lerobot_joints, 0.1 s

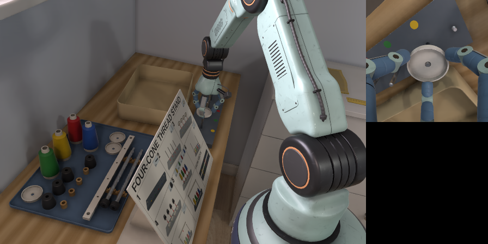R joints 58 41 98 7 38 -89, 262 -452 113, -1 -1 -100, 90 44 -1, 53, tips 0 -34 146, 32 17 146, -29 17 146. Torso joints 305. Base. Camera 185 462 751, 13 -78 -61, -96 -24 10
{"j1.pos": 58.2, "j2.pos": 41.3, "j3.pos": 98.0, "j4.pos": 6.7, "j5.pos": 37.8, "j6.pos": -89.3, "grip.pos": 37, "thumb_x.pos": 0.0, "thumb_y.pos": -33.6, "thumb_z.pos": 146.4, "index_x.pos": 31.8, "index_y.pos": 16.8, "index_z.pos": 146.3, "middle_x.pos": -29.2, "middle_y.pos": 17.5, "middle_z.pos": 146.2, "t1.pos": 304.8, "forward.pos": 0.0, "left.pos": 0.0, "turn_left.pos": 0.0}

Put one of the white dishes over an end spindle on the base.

{"j1.pos": 58.2, "j2.pos": 41.3, "j3.pos": 98.0, "j4.pos": 6.7, "j5.pos": 37.8, "j6.pos": -89.3, "grip.pos": 27, "thumb_x.pos": 0.0, "thumb_y.pos": -26.3, "thumb_z.pos": 144.4, "index_x.pos": 20.8, "index_y.pos": 11.8, "index_z.pos": 143.3, "middle_x.pos": -20.2, "middle_y.pos": 11.5, "middle_z.pos": 143.2, "t1.pos": 304.8, "forward.pos": 0.0, "left.pos": 0.1, "turn_left.pos": 0.0}
